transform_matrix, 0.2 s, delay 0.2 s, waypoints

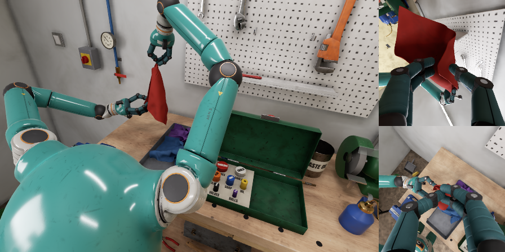R 524 35 431, 37 35 -86, 60 -80 -7, 0, tips 0 -3 143, 12 5 145, -12 4 145. L 513 98 234, 33 -91 26, 82 41 40, 26, tips 0 22 145, 12 -21 147, -12 -21 146. Base. Camera -239 -321 665, 81 22 -55, 29 -95 5
right matrix: 0.712 0.595 0.372 0.524 0.487 -0.801 0.348 0.035 0.505 -0.067 -0.861 0.431; gripper: 0.000; thumb: 0.000 -0.003 0.143; index: 0.012 0.005 0.145; middle: -0.012 0.004 0.145
left matrix: 0.472 0.820 0.326 0.513 -0.082 0.409 -0.909 0.098 -0.878 0.402 0.260 0.234; gripper: 0.026; thumb: 0.000 0.022 0.145; index: 0.012 -0.021 0.147; middle: -0.012 -0.021 0.146
base: 0.000 0.000 0.000

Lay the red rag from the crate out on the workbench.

right matrix: 0.707 0.604 0.370 0.524 0.495 -0.795 0.352 0.035 0.506 -0.066 -0.860 0.432; thumb: 0.000 0.010 0.135; index: 0.012 -0.008 0.139; middle: -0.012 -0.008 0.139
left matrix: 0.472 0.819 0.326 0.513 -0.082 0.409 -0.909 0.098 -0.878 0.402 0.260 0.234; gripper: 0.016; thumb: 0.000 0.017 0.145; index: 0.012 -0.016 0.147; middle: -0.012 -0.017 0.146
